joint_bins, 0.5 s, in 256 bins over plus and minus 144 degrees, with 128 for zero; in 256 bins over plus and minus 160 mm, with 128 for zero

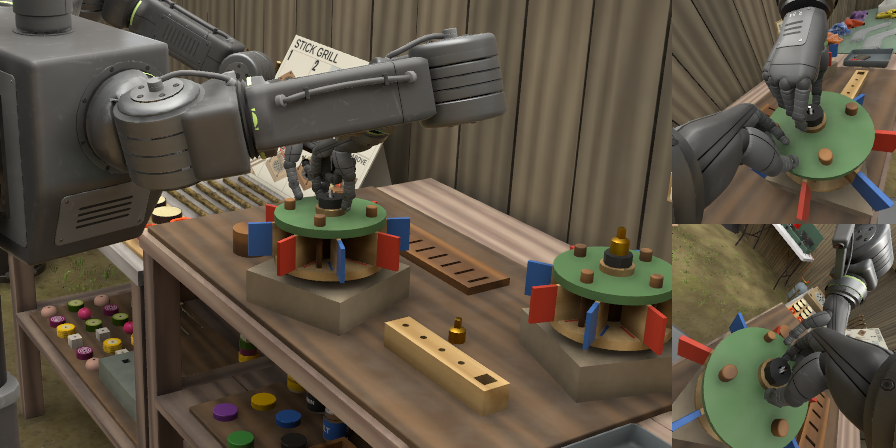R joints 104 38 -113 105 119 -42 -36, 465 -41 169, 0 -1 -100, 2 100 -1, 28, tips 13 12 105, 13 67 106, 5 37 62, -8 34 55, -18 33 50. L joints 105 39 -120 109 103 -24 26, 475 20 157, -28 -31 -91, -75 67 0, 9, tips 13 -24 104, 13 -54 105, 5 -37 63, -8 -34 56, -18 -33 50. Torso joints 714. Base. Camera -557 -1137 705, 64 68 -36, 74 -68 3

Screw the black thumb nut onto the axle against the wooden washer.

123 121 134 115 135 107 99 89 128 128 128 128 128 128 128 128 128 128 128 128 128 128 128 128 128 128 128 128 128 128 31 128 128 128 128 128 128 128 128 128 128 128 128 128 128 128 128 128 128 128
